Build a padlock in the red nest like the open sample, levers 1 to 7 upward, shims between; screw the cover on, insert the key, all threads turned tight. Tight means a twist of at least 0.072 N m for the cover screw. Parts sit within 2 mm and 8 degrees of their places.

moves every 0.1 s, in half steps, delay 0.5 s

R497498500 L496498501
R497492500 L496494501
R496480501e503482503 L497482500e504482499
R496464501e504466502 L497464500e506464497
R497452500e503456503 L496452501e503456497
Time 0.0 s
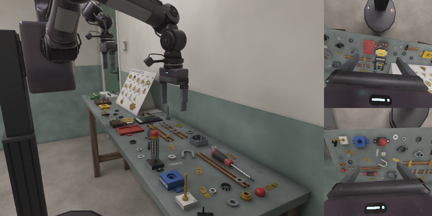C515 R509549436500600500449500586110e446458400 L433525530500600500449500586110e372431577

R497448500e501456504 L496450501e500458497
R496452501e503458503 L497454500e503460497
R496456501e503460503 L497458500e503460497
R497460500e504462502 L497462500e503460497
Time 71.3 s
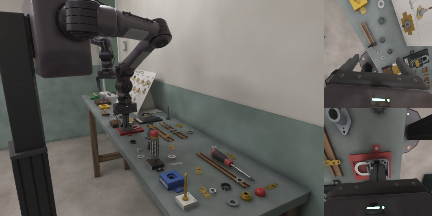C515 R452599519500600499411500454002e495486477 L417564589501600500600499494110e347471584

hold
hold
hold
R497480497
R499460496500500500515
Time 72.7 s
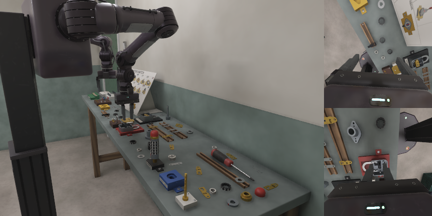C515 R459584511500600499410500456027e504475467 L416564589501600500600499494110e347472584

R572498410500516500500e525526358
R573500409500516500500e509524362
R573500409499516499500e494518363
R573500409499518499500e481518369
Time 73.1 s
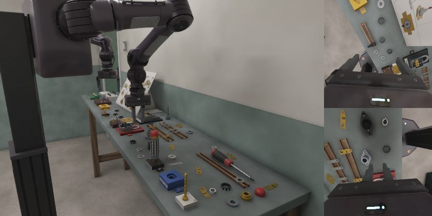C515 R473584493500600499407500464027e512472451 L417564589501600500600499494110e347471584

R573500409500518500500e469508378
R573500409500516500500e458512383
R573500409500516500500
R573500409499516499500
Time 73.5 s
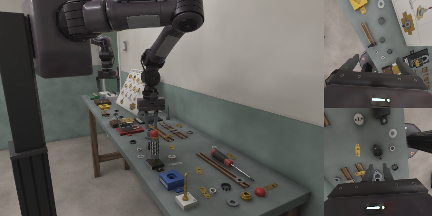C515 R489583474500600500403500475027e517475421 L417564589501600500600499494110e346472584

R573498411499516499500
R572500413500514500500
R569502415500512500500
R557512427499510499500
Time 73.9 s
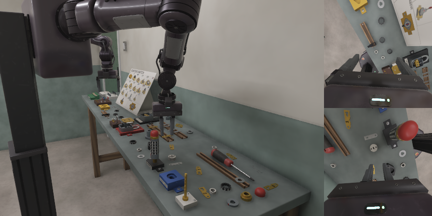C515 R508583451499600500401499489027e507479386 L417564589501600500600499494110e347472584

R543524443499506499500
R526538467501504499500
R512546486501504499500
R503538494
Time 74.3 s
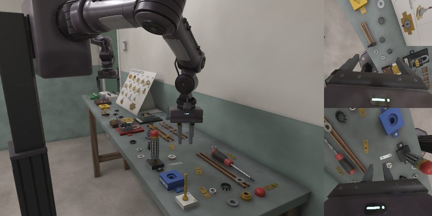C515 R522584434499600500400499499027e499480375 L417564589501600500600499494110e347472584

R499522499
R497508500
hold
hold
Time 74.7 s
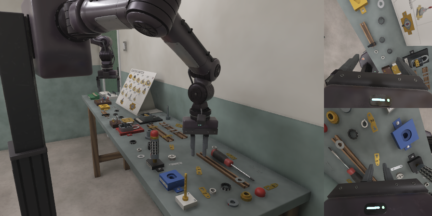C515 R531592424499600500400499504027e496481372 L417564588501600500600499494110e347472584

hold
hold
hold
R499498501
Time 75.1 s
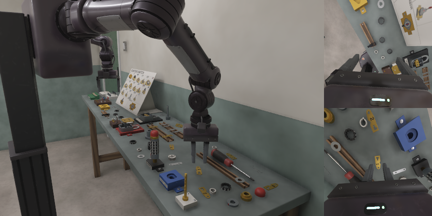C515 R531595423500600500400500504027e497482373 L417564589500600500600500494110e347472584

R497498503
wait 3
R497514500
R499530501
R500536503
